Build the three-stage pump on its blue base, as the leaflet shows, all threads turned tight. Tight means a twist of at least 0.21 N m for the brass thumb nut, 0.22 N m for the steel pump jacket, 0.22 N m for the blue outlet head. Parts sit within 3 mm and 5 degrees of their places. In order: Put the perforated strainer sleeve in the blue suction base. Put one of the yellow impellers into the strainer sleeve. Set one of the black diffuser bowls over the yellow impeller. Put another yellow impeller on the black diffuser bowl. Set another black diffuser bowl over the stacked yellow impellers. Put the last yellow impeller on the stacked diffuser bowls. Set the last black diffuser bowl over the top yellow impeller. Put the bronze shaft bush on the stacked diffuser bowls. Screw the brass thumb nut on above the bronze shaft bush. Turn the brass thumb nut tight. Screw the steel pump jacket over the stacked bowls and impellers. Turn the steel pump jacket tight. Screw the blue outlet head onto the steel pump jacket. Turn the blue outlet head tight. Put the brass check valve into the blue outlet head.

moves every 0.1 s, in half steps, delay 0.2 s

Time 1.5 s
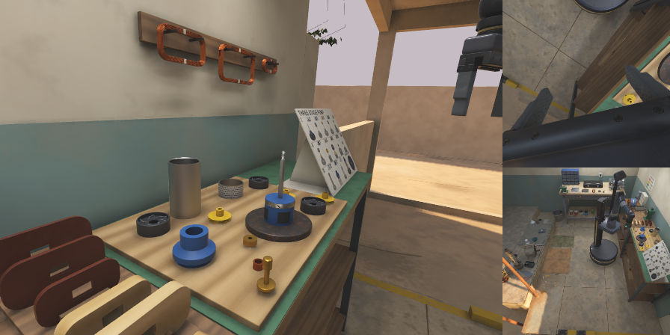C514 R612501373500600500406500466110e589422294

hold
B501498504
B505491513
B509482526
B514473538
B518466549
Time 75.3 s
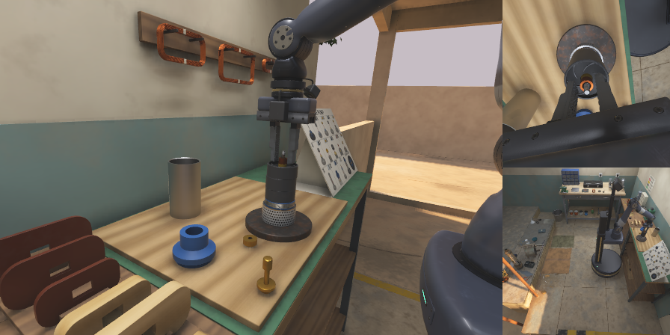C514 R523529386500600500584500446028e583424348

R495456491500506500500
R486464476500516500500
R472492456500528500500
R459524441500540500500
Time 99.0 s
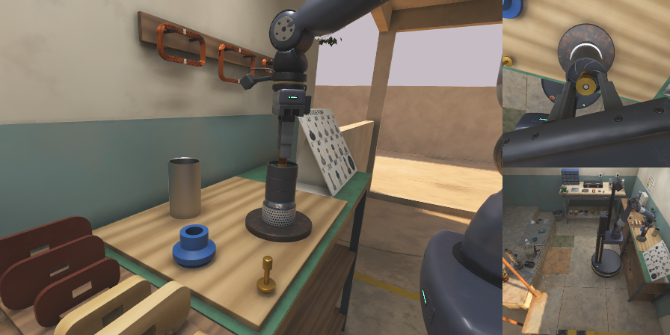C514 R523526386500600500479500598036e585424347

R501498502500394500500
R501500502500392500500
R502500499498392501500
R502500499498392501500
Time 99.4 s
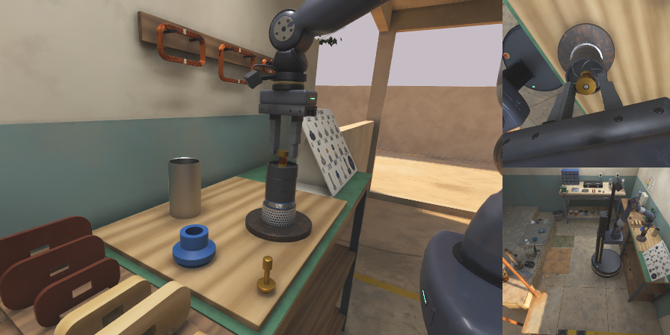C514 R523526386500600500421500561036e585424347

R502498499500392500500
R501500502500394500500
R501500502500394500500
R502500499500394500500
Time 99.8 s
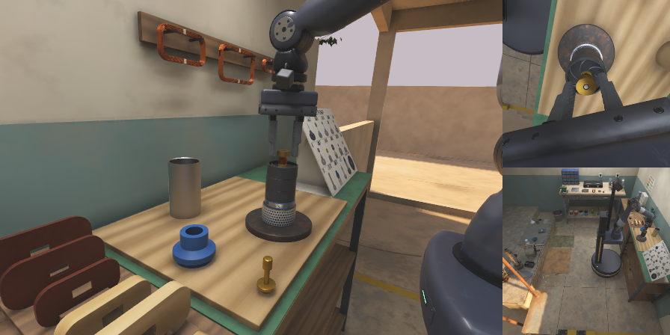C514 R523526386500600500401500484036e585424347

R502498499500392500500
R502498499500392500500
R501500502500392500500
R501500502500394500500
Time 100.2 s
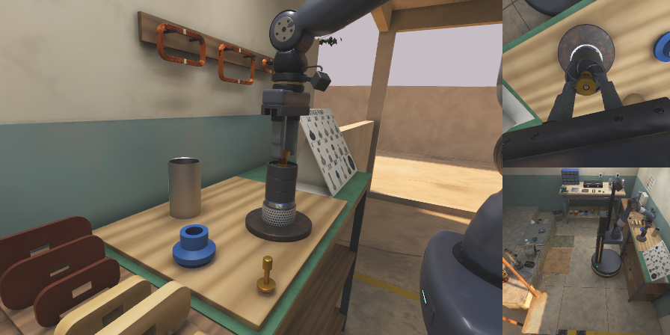C514 R523526386500600500443500418036e585424347

R501498502500394500500
R502498499500392500500
R502500499500392500500
R502500499500392500500
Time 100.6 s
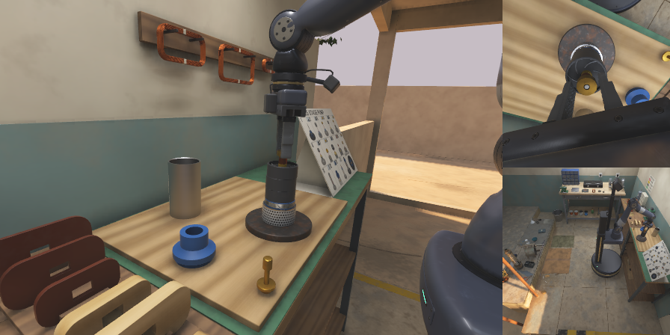C514 R523526386500600500529500404036e585424347

R502500499500392500500
R501498502500394500500
R501498502500394500500
R503500501500392500500
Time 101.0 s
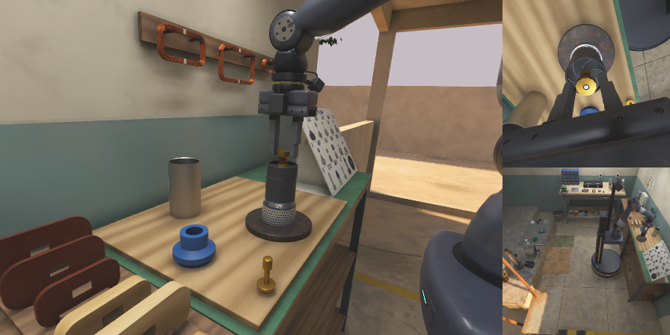C514 R523526386500600500589500455036e585424347

R502500499500418500500
R500500500500460500500
hold
hold
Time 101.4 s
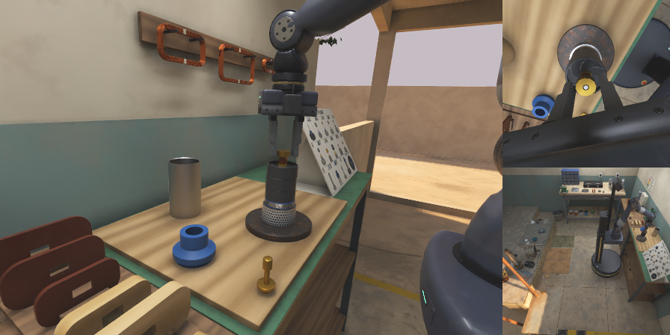C514 R523526386500600500598500520036e585424347

R503498501500500500481
hold
hold
hold
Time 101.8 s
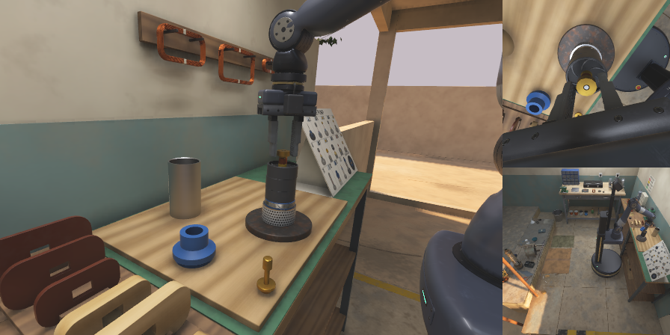C514 R523526386500600500598500522028e585424347

hold
hold
R502500499500526500500
R502500499500568500500
R502500499500596500500
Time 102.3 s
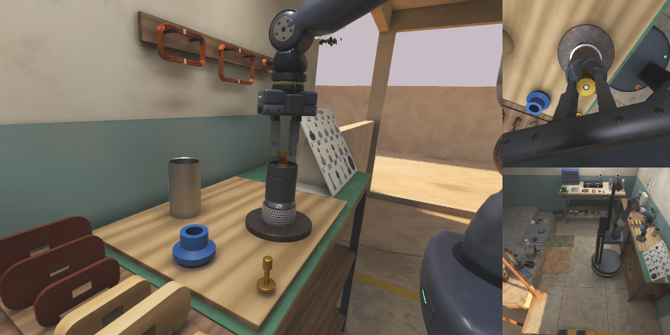C514 R523526386500600500598500519026e585424347

R502500499500604500500
R502500499500608500500
R500500500500608500500
R500500500500608500500
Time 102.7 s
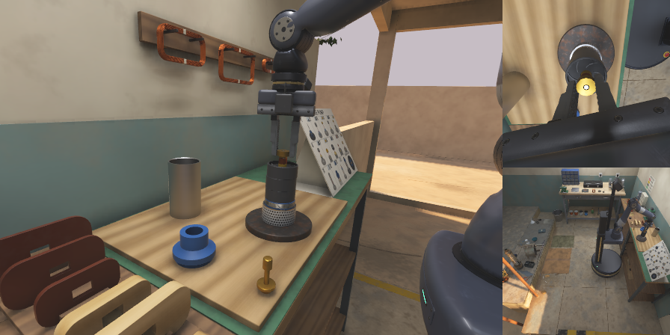C514 R523526386500600500592500460026e585424347

R500500500500608500500
R500500500500606500500
R500500500500608500500
R500500500500606500500
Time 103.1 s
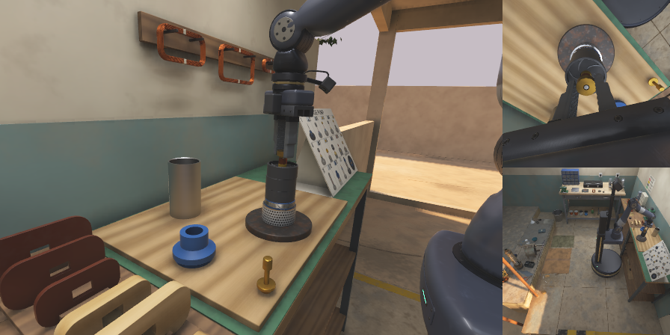C514 R523526386500600500524500403026e585424347

R501500502500608500500
R501500502500608500500
R501500502502608499500
R501500502502606499500
